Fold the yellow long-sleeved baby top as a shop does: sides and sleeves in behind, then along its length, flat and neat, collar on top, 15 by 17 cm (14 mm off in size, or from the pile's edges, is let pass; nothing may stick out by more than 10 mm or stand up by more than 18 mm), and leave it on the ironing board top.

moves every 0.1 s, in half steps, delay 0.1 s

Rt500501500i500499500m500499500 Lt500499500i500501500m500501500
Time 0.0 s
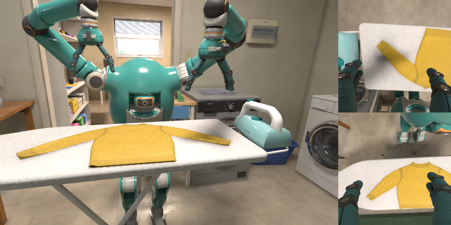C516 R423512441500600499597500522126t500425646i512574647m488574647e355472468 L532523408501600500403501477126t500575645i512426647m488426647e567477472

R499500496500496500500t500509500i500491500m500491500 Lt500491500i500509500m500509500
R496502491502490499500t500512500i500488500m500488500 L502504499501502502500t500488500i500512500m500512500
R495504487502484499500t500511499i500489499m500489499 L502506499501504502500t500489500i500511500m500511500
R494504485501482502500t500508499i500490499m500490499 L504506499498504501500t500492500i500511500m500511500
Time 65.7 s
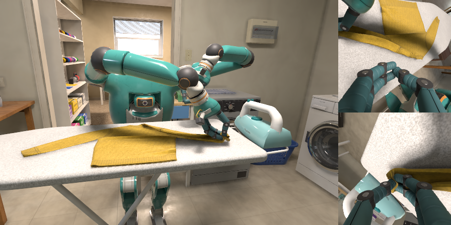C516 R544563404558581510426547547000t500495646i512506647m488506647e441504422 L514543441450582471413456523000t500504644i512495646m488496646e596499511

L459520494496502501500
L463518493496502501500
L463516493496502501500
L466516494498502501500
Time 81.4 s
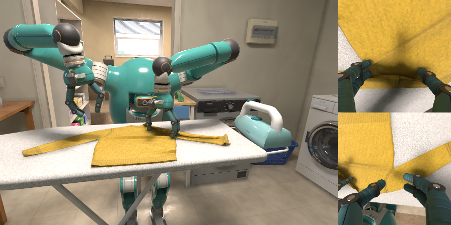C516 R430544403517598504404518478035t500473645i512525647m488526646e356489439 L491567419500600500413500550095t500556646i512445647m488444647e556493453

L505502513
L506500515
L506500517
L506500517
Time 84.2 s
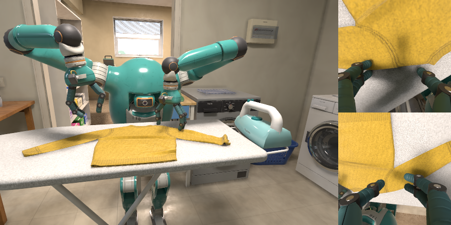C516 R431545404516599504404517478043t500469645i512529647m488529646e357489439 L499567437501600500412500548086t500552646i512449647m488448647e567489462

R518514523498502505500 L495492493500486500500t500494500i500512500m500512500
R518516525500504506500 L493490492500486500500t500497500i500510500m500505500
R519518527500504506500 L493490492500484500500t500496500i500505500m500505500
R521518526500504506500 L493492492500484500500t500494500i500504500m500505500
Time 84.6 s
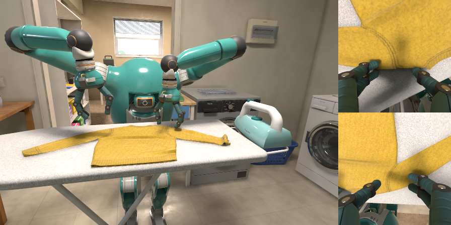C516 R435548409512599503403512481054t500464645i512535647m488535646e359488437 L498565436501600500408500539066t500544646i512462647m488460647e566488462

R521520526500504504500 L493494492500482500500t500500499i500504500
R519520527498502505500 L493494492500480500500t500490498i500511498m500512498
R518522525498502507500e522486491 L493496492500480500500t500497500i500502500m500502500
R518522523500504506500 L493498492500480500500t500487498i500507499m500507499
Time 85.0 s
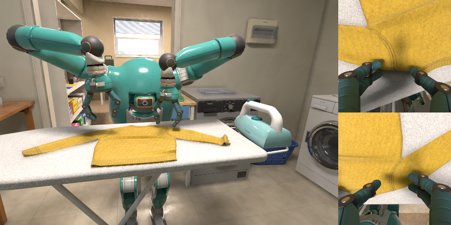C516 R439552415508600501402508482055t500463645i512535647m488535646e363486435 L496564434501600500403501526051t500537645i512469646m488469646e564487461

R518522523500504504500 L492500490500480500500t500501501i500495501m500495501
R517522521500504504500 L492502490500478500500
R515524522500502504500 L490502491500476500500t500505501
R514526520500502504500 L489504489498474501500m500498500
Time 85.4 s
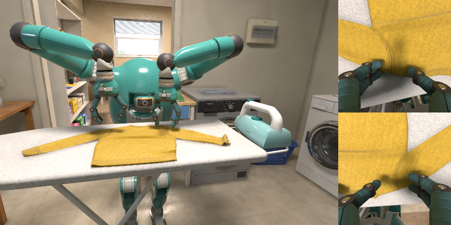C516 R443557420504600501401504485055t500463645i512535647m488535646e368484433 L495564432501600501401501510053t500535646i512466647m488466647e562487460

R514526520500504504500 L491504488498476501500e488492496
R513524517499504503500 L492506490500478500500
R511522513499502503500 L493506494500482500500
R506520510 L496506495500488500500
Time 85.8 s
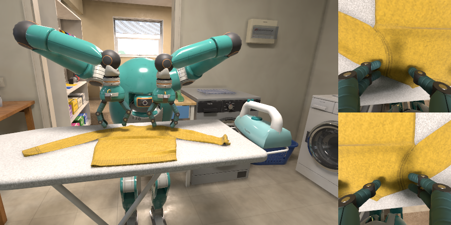C516 R446563424501600500401501488055t500463645i512535647m488535646e373484430 L493565430501600500400501493055t500536646i512465647m488464647e559486459

R505516507 L499506496500494500500
R503512501 L499508498500496500500
R500510500 L500508500
R500510500 L500508500
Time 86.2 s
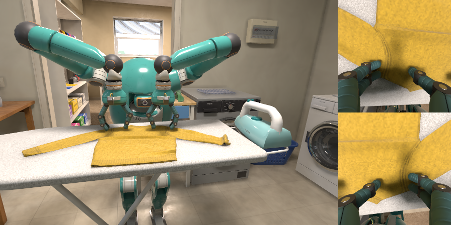C516 R446566425500600500401500488055t500463645i512535647m488535646e375485428 L492566430501600500401501488055t500536646i512465647m488464647e558486458

R500510500 L500508500
R500508500 L500506500
R500506500 L500506500
L500506500
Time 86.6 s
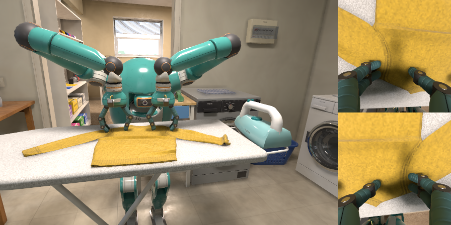C516 R446568425500600500401500488055t500463645i512535647m488535646e376486428 L492568430501600500401501488055t500536646i512465647m488464647e558487457

R500504500 L500506500
Ri500501500
R498504501500500500500 L500504500
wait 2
Rm500500501 L499504503
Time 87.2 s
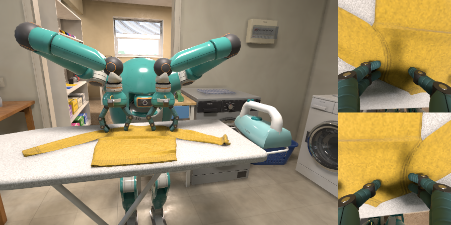C516 R446568425500600500401500488055t500463645i512535646m488535646e376486428 L492569430501600500401501488055t500536646i512465647m488464646e558488457

R496504501t500500501 L498504505
R495504504500498500500 L494504507501498502500
R495504504500496500500 L495504508501496502500
R493504505m500502500 L494504511
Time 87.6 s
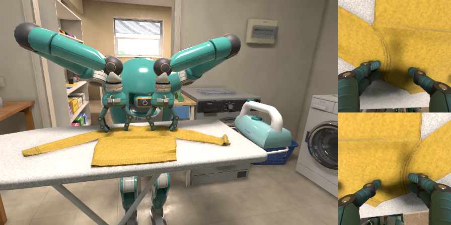C516 R446568425500600499401500487055t500463646i512535646m488534647e375486428 L492569430501600500401501487055t500536646i512464647m488464646e558487457

R491504505i500502500 L494504511501496502500
R492504507501496502500 L492504512i500501500
R491504505 L492504514502496499500
R491504505500496500500i500502501 L494504513m500501501
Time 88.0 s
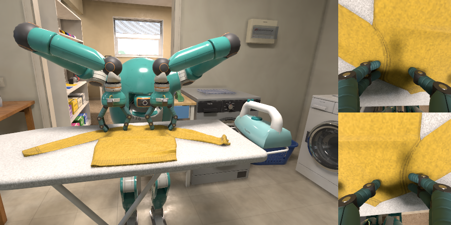C516 R445568426500600499401500484056t500463646i512536646m488535647e374486428 L491569432501600499401500485055t500536646i512464647m488464646e557487457

R491504505500496500500t500502500m500502501 L494504511501496502500
R492504507501496502500t500502499 L492502512501496502500
R492504507503496501500 L492504514501496502500
R491504505503496501500m500502500 L494504513501496502500
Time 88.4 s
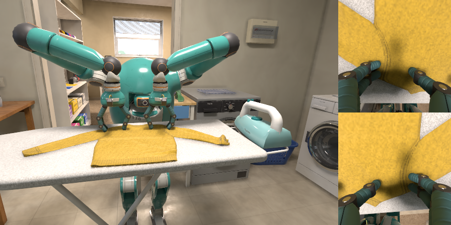C516 R444568427500600499402500482055t500464646i512536647m488535647e373486429 L489568434501600500402501482055t500536646i512464647m488464647e556486457

R493504505500496500500 L494504511m500502500
R493504505t500499500 L494504511500496500500
R493504505500498500500i500502500 L494504511
R493504505502498499500 L495504508501498502500
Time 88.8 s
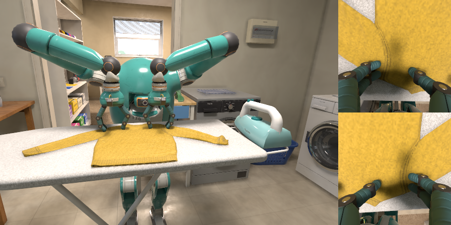C516 R443568428500600499402500480054t500464645i512535647m488535647e372486429 L488569436501600500402501480055t500536646i512465647m488464647e556486457

R495502504502498499500m500503500 L496502506501498502500
L498504505
Lm500501500
hold
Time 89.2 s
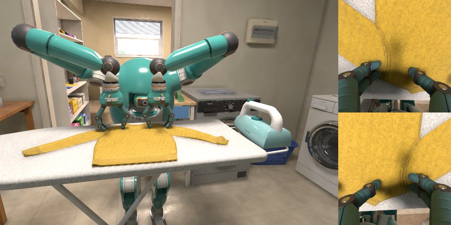C516 R442568428500600500402500478055t500464645i512535646m488536646e372486430 L488569437501600500402501479055t500536646i512465647m488465647e555485457

hold
R498498501t500508500i500492500m500492500 L499498503t500495500i500505500m500505500
R498494501t500511500i500489500m500488500e502492506 L499494503
R500492500t500504500i500497500m500496500 L500490500t500495500i500505500m500505500e503490507
R500490500t500511497i500491498m500492498 L502486499499500503500t500498500i500501500m500501500
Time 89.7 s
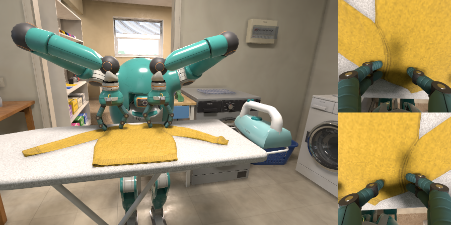C516 R442567428500600500402500479040t500471645i512528647m488529647e371486430 L487568437501600500402501479047t500533646i512468647m488468647e555485457

R502486499t500521493i500483496m500484496 L504484499t500488497i500509498m500509498
R502486499t500527489i500478493m500478493 L506484498501500502500t500478493i500516496m500516496
R502488499500498500500t500496502i500502501m500502501 L506484498501500502500t500496500i500503500m500503500
R504488499t500485507i500510504m500509504 L507484497500502504500t500509503i500495502m500495502
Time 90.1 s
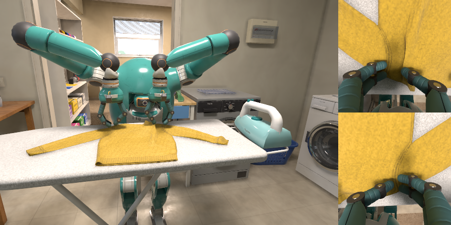C516 R442564428500600500402500478002t500493638i512511642m488512642e371485431 L488564437499600500402499479021t500517642i512479644m488479644e557484459

R504486499 L509482496t500512503
R504486499t500493502 L514482497500500504500t500506501
R508488499500498500500 L519480493498500505500
R513488499 L526478490498500507500
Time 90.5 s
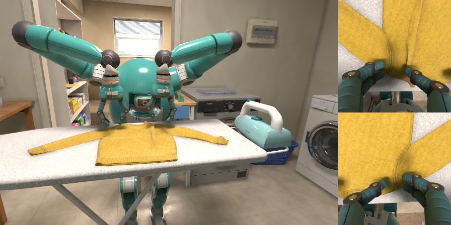C516 R443561428500600500403500478031t500476645i512523647m488523647e371484431 L491560436496600499402496479039t500529645i512472647m488473647e560483461

R517488500500498500500 L535476484499500509500
R521486498500496500500 L544476481497502510500
R527486498501494497500 L553474477497502510500
R533488498501494497500 L558474473496500512500e550510545
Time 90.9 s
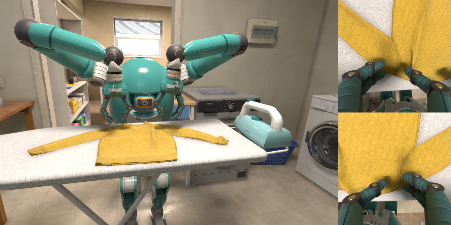C516 R447559428501600500403501475031t500475645i512523647m488524647e374482431 L499555433489599497403489480040t500529645i512472647m488472647e569485468

R538488498499494498500 L561474470497500514500
R542488499499494498500 L564474467497500514500
R544490498501494497500e539490491 L566476466497500514500
R544492498501494497500e542490492 L564478465497502514500
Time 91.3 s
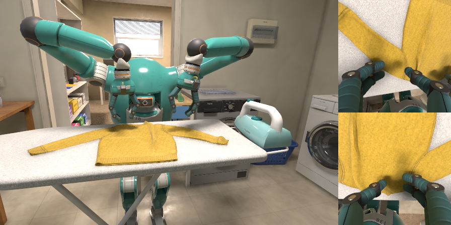C516 R456556427502600500404502471031t500475645i512523647m488524647e381481428 L512550426479598495404478481040t500529645i512472647m488472647e580488477

R545492500499492498500 L559482464496502512500
R547494499499492498500 L555486464496500512500
R545496500500494500500 L546490463497500510500
R543498501500494500500 L538494464497500510500
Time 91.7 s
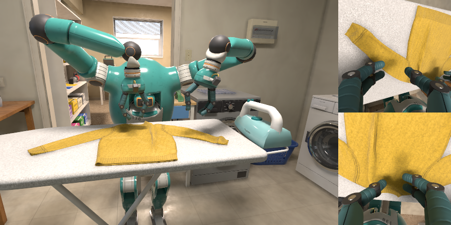C516 R466554427503600500406503465031t500475645i512523647m488524647e390479427 L524546419469595493407469482040t500529645i512472647m488472647e585492483

R543500501500492500500 L530498467498500507500
R543502501500492500500 L526500468498500507500
R543500501499494498500e542496499 L524502467498500507500
R543500501499494498500 L522500468498500507500
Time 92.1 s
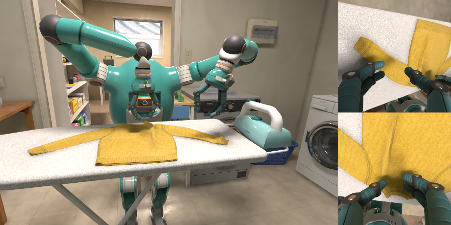C516 R475554427503600501408503461031t500475645i512523647m488524647e400480425 L531545412464593492409463483040t500529645i512472647m488472647e586495483

R544500502500494500500 L521502471498500505500e497504493
R545502504501494502500 L521502471498500505500e495500491
R545502504500494500500 L518502469498500505500
R544502502498492501500 L516504470498500505500
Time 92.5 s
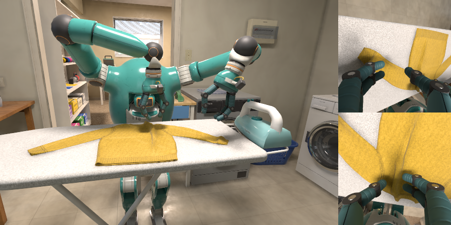C516 R485554428502600501410502456031t500475645i512523647m488524647e410479425 L535546405460591491410459483040t500529645i512472647m488472647e586496480

R541502501498492501500 L515506473498500505500
R542502503500494500500 L514506475
R540502504500496500500 L512506476499500503500
R537502503501494502500 L510506475499500503500
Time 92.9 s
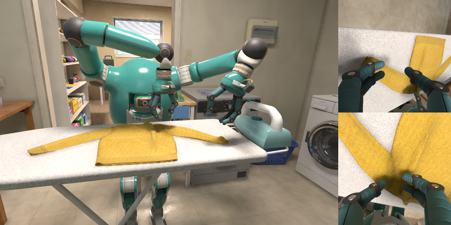C516 R494555429502600501412502452031t500475645i512523647m488524647e419481425 L538547399457590490412456484040t500529645i512472647m488472647e584498477

R535502502499494503500 L508508477499500503500
R533502502498496501500 L507508480499500503500
R531502503500496500500 L506508483499500503500
R527502503500496500500e529502508 L504506483
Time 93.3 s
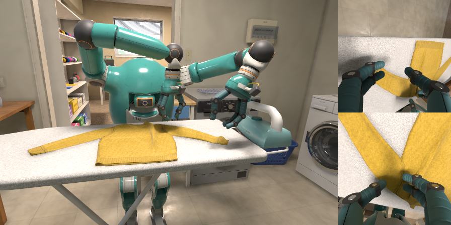C516 R501555429500600500414500449031t500475645i512523647m488524647e427483426 L540548394455589490413454484040t500529645i512472647m488472647e583500474

R515502501 L502504489
hold
hold
R500506500
R499510498
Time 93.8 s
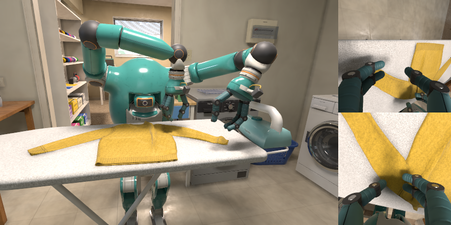C516 R504555429500600500415500448031t500475645i512523647m488524647e431483427 L541549393455589490413454484040t500529645i512472647m488472647e582501472

R497514499
R497516499
R497518499
R497520499
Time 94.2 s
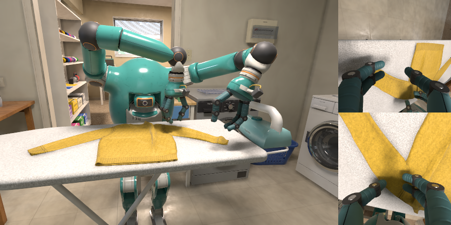C516 R504558429500600500415500448031t500475645i512523647m488524647e431484426 L541549393455589490413454484040t500529645i512472647m488472647e582501472

R497520499
R499520498
R499520498
R497522499
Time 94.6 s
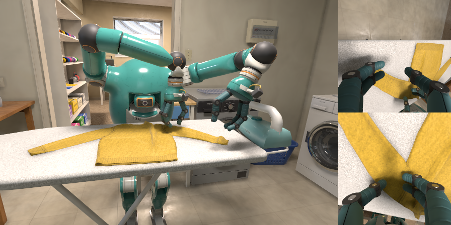C516 R503562429500600500415500448031t500475645i512523647m488524647e431486425 L541549393455589490413454484040t500529645i512472647m488472647e582501472

R497520499
R498516501
R498514501
R499512498
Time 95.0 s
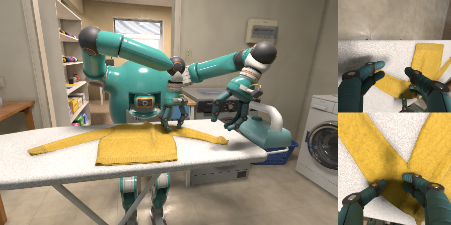C516 R503566429500600500415500448031t500475645i512523647m488524647e431488424 L541549393455589490413454484040t500529645i512472647m488472647e582501472

R499508498
Ri500501500
hold
Rm500501500
Rt500503500i500497500m500496500
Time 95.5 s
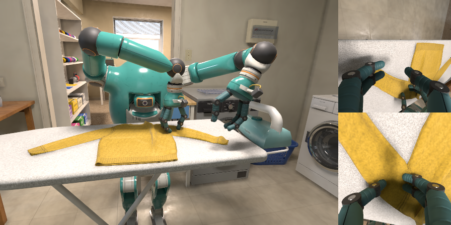C516 R503568429500600500415500448031t500475645i512523646m488523646e431489424 L541549393455589490413454484040t500529645i512472647m488472647e582501472

Rt500504500i500496500
Rm500495500
Rt500504500i500496500m500495500
Rt500505500i500496500m500495500
Ri500496500m500495500
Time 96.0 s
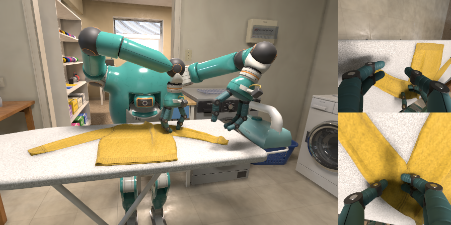C516 R503568428500600500415500448025t500478645i512520646m488520647e431489424 L541549393455589490413454484040t500529645i512472647m488472647e582501472

Rt500505500i500495500m500495500
Rt500505500m500495500
Rt500505500i500495500m500494500
Rt500505500i500495500m500494500
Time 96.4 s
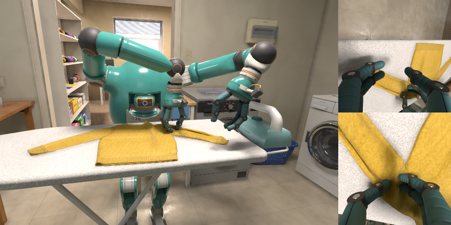C516 R503567428500600500415500448016t500482646i512515647m488516647e431489424 L541549393455589490413454484040t500529645i512472647m488472647e582501472

Rt500506500i500495500m500494500
Rt500506500i500495500m500494500
Rt500506500i500495500m500493500
Rt500506499i500494500m500493499
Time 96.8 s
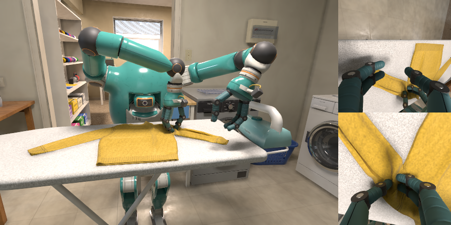C516 R503567428500600500415500448007t500487646i512510647m488512648e431489424 L541549393455589490413454484040t500529645i512472647m488472647e582501472

Rt500506500i500494500m500498499
Rt500506499i500494499
Rt500506499i500493499
Rt500506498i500495498m500496499
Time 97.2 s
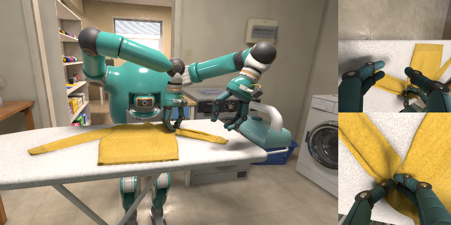C516 R503567428501600500415500448000t500492646i512507647m488509647e431489424 L541549393455589490413454484040t500529645i512472647m488472647e582501472

Rt500515492i500487494m500487495
Rt500524485i500480489m500480490
Rt500526483i500477487m500479489
Ri500478488
Rm500481490
hold
hold
R501504502
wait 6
R500500500
R500496500
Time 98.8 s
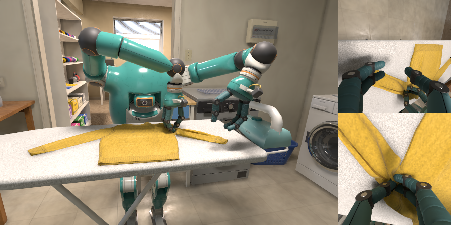C516 R503568428500600500415500448000t500495645i512505647m488506646e431489424 L541549393455589490413454484040t500529645i512472647m488472647e582501472

R498492501500502500500
R498488501
R496488500500504500500
R496488500
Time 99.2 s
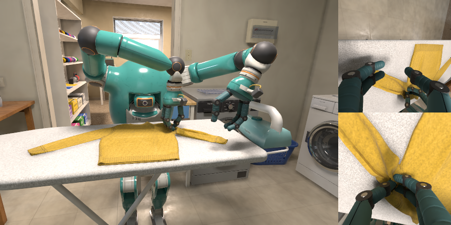C516 R502566428500600500414500449000t500495645i512505647m488506646e431488424 L541549393455589490413454484040t500529645i512472647m488472647e582501472

R496486500500504500500
R495486498500506500500
R492486497500508500500
R490486497501508502500
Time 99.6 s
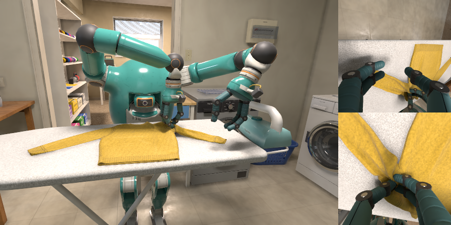C516 R501563428500600500412500452000t500495645i512505647m488506646e429486424 L541549393455589490413454484040t500529645i512472647m488472647e582501472

R489486500501508502500e491484505
R489486498500510500500
R484486498500512500500
R480486497500514500500
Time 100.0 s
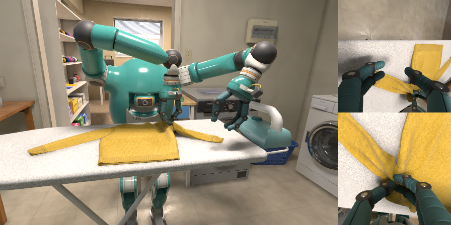C516 R499560428500600500409500458000t500495645i512505647m488506646e427483425 L541549393455589489413454484040t500529645i512472647m488472647e582500472

R480484497500516500500
R478484498500518500500
R475488497500518500500
R474490495500518500500
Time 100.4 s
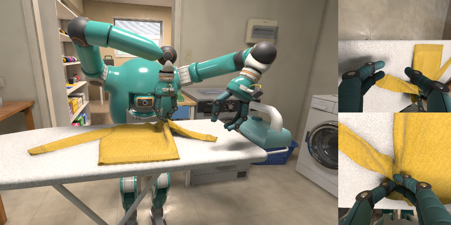C516 R494557427500600500405500470000t500495645i512505647m488506646e422481425 L541549393455589490413454484040t500529645i512472647m488472647e582500472

R474496495501518502500
R477500496501518502500
R475502497500518500500
R475502497500520500500
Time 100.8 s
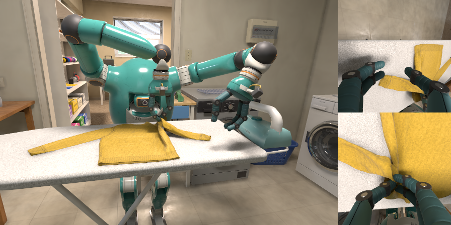C516 R489556426500600500401500483000t500495645i512505647m488506646e417479425 L541549393455589490413454484040t500529645i512472647m488472647e582500472

R473504497500520500500
R474504495500518500500
R477504496500516500500
R479504495500514500500e482492505
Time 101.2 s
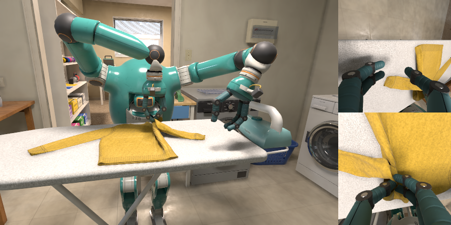C516 R483557425500600500400500497000t500495645i512505647m488506646e412478426 L541549393455589490413454484040t500529645i512472647m488472647e582500472

R480506497500512500500
R481508496500512500500
R484510498500512500500
R486510497501510502500
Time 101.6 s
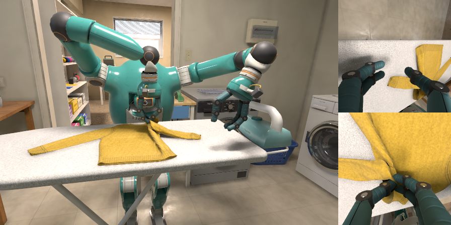C516 R479558425500600500400500507000t500495645i512505647m488506646e408477426 L541549393455589490413454484040t500529645i512472647m488472647e582501472

R486510497500508500500
R487512499500508500500
R489512498500506500500
R490512497500506500500
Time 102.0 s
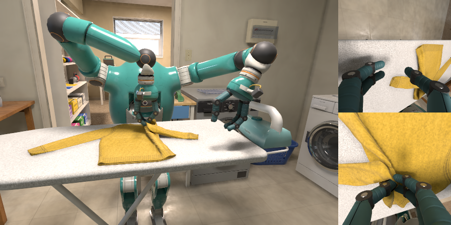C516 R476560424500600500401500513000t500495645i512505647m488506645e406477426 L541549393455589490413454484040t500529645i512472647m488472647e582501472

R493510498
R494510500500504500500
R496506500
hold
